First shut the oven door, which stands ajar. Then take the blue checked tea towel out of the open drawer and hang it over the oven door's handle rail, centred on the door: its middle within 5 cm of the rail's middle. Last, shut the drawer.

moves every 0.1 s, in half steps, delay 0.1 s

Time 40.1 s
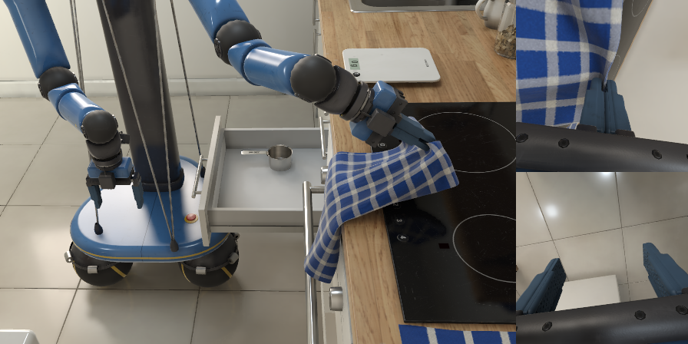C539 R403729505500600500600500495094e359680571 L566642442586549487551415513005e482631521

hold
hold
hold
hold
hold
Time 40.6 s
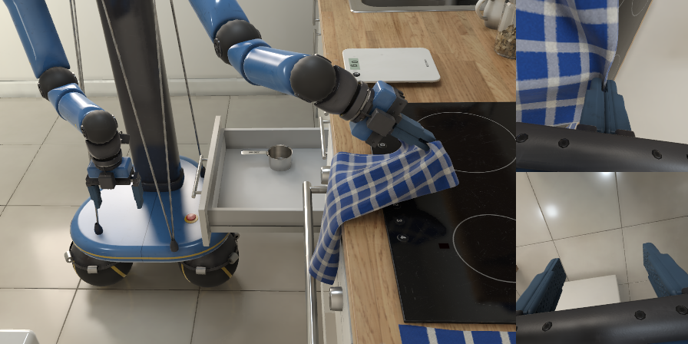C539 R403729505500600500600500495094e359680571 L566642442586549487551415513005e482630520

hold
hold
hold
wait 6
L484508501
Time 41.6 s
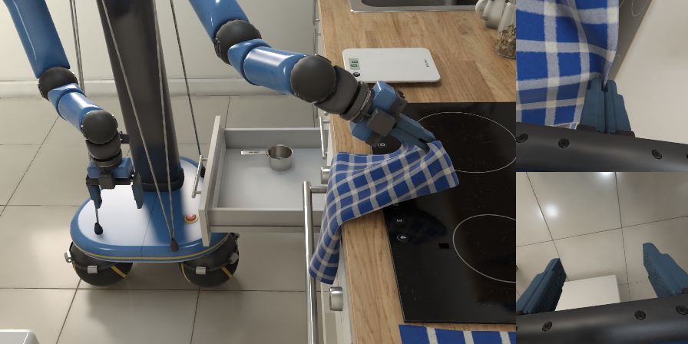C539 R403729505500600500600500495094e359680571 L566642442586549487551415513005e482630520

L468518501
L463522501503500499500
L463522501
L461522502502500501500
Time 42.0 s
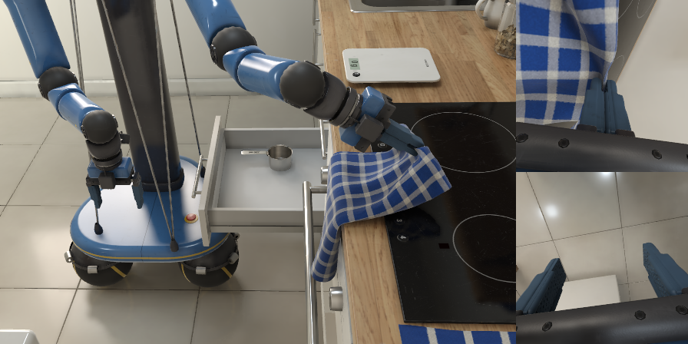C539 R403729505500600500600500495094e359680571 L560646442586549487550415512005e478637521

L459522501502500501500
L453520503504500502500
L449520503505500503500
L443520502507502504500
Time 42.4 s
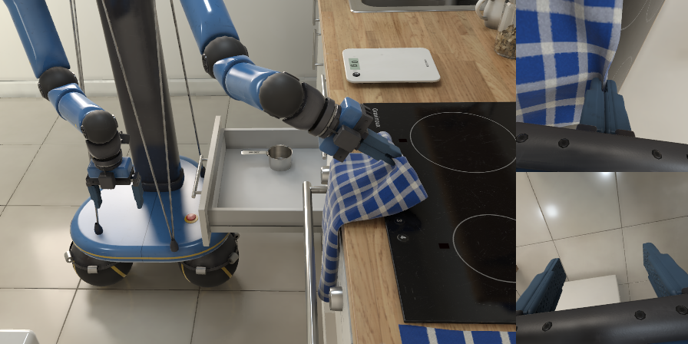C539 R403729505500600500600500495094e359680571 L550651443585550488552415511005e472642523

L440520503509502505500
L437522504511500505500
L435522505511500510500
L427526506511500517500
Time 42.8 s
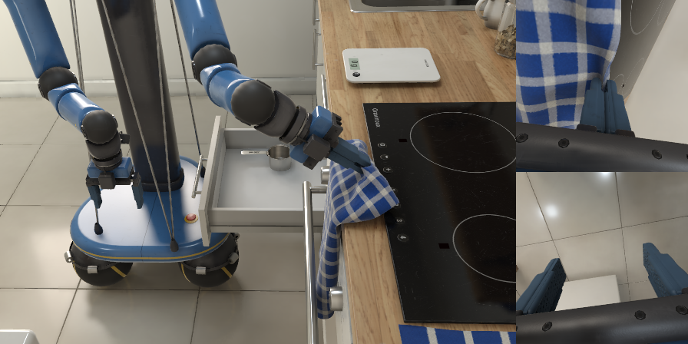C539 R403729505500600500600500495094e359680571 L536656443583555491555417504005e466646523

L421532505511500522500
L421536505511502522500
L428542504510502521500
L442556504506500514500
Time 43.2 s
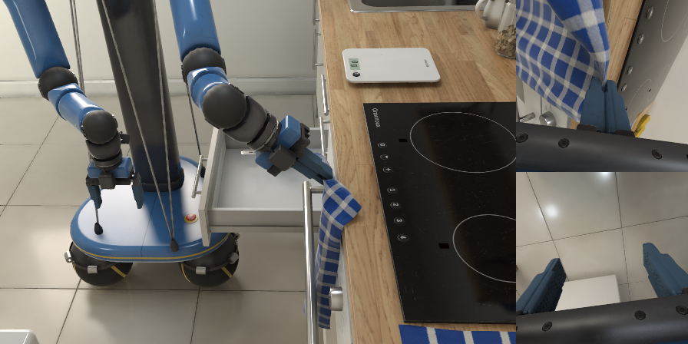C539 R403729505500600500600500495094e359680571 L519664444574567495567426497005e460647522

L458562503
L477540502
L493512501
hold
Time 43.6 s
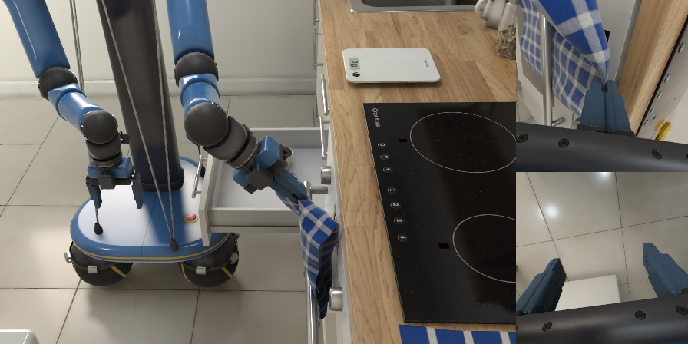C539 R403729505500600500600500495094e359680571 L511674444571570496570429496005e457650524

hold
hold
hold
hold
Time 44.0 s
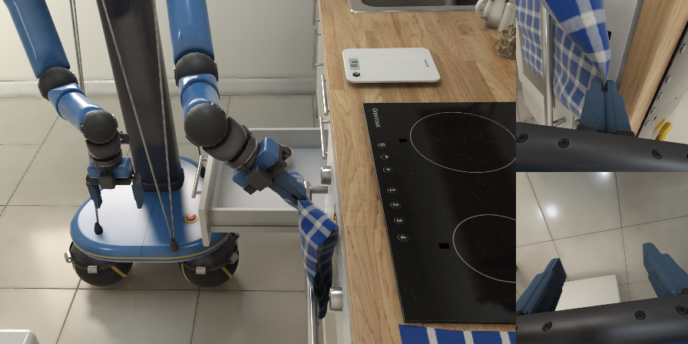C539 R403729505500600500600500495094e359680571 L511674445571571496570429496005e457650524

hold
hold
hold
hold
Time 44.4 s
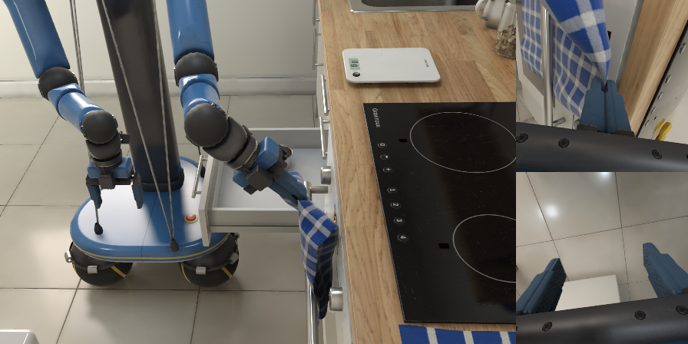C539 R403729505500600500600500495094e359680571 L511674445571571496570429496005e457650524

hold
hold
hold
hold
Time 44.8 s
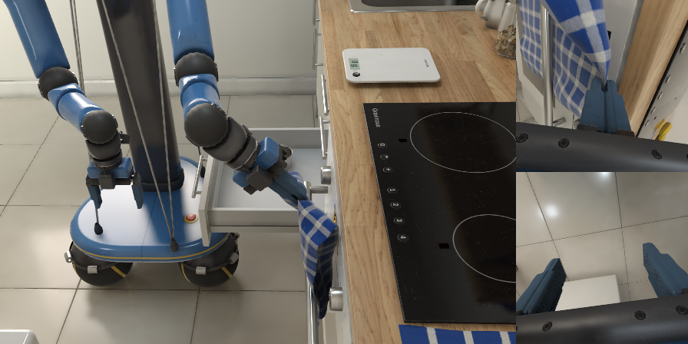C539 R403729505500600500600500495094e359680571 L511674445571570496570429496005e457650524

hold
hold
hold
hold
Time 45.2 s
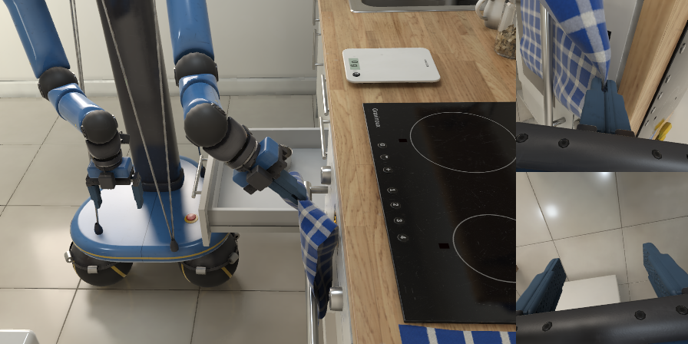C539 R403729505500600500600500495094e359680571 L511674445571570496570429496005e457650524

L472524502495500504500
L445550503491502509500
L433558504489502508500
L431556503488500510500
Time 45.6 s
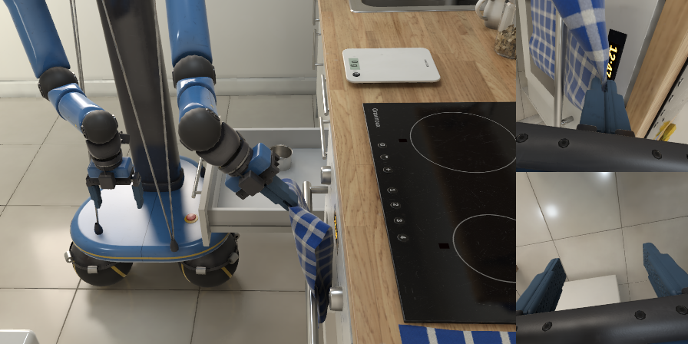C539 R403729505500600500600500495094e359680571 L503681445568573493573432499005e453656528

L433556504488500510500
L439558505486502509500
L447566502486502509500
L458574503486502509500
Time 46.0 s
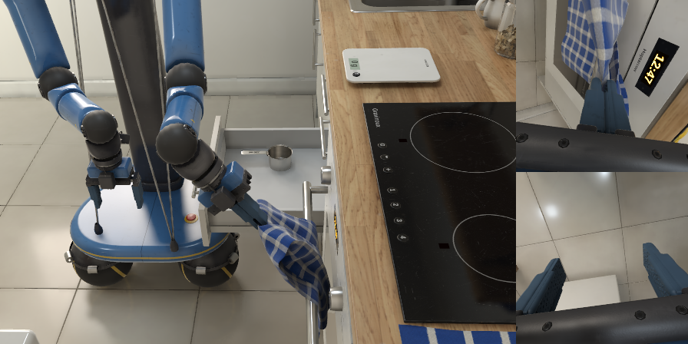C539 R403729505500600500600500495094e359680571 L489694446563576485577437505004e448663534

L470578502486502506500
L481580502486502506500
L491582500486502506500
L500584500485502508500
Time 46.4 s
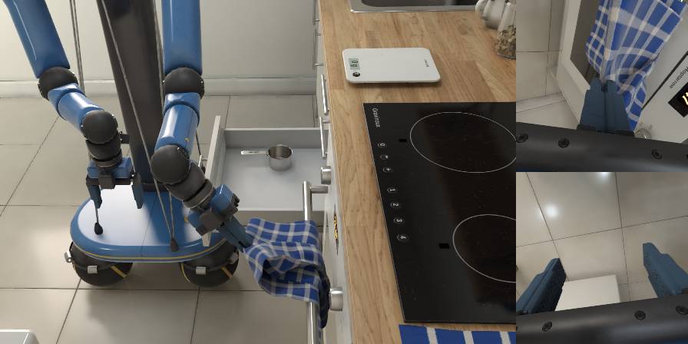C539 R403729505500600500600500495094e359680571 L484712446559577476580442511004e447668540

L513582500486502506500
L528576498485502503500
L541570499487502504500
L550566499489502503500
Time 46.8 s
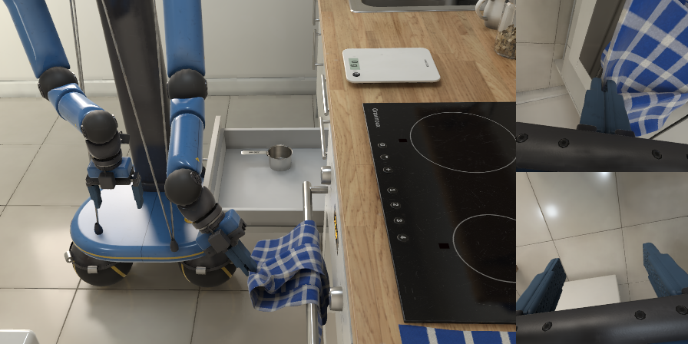C539 R403729505500600500600500495094e359680571 L488730446556576467583446516004e450670543

L560558497492500503500
L559550499493500501500
L537528499
hold
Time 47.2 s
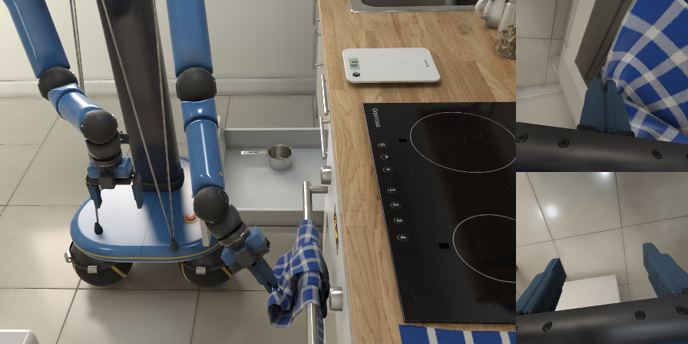C539 R403729505500600500600500495094e359680571 L500743445555574462583448519004e455667540

hold
L500498500
hold
hold
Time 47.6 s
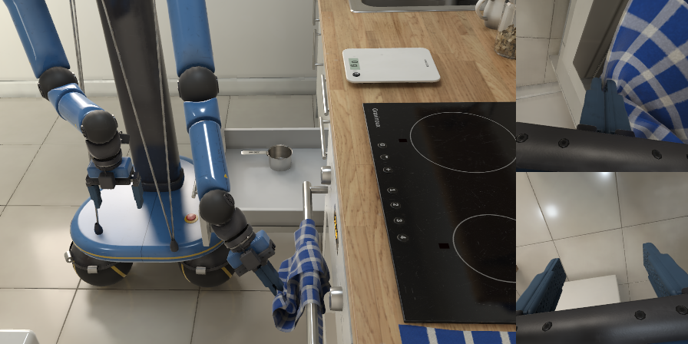C539 R403729505500600500600500495094e359680571 L500743445555574462583448519004e456667539

hold
hold
hold
hold
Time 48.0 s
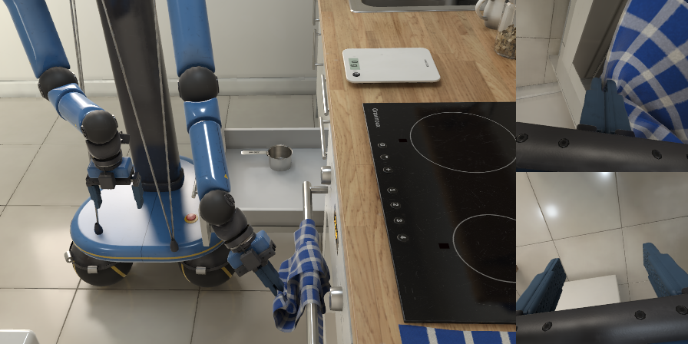C539 R403729505500600500600500495094e359680571 L500743445555574462583448519004e456667539

hold
L499500502500500500533
hold
hold
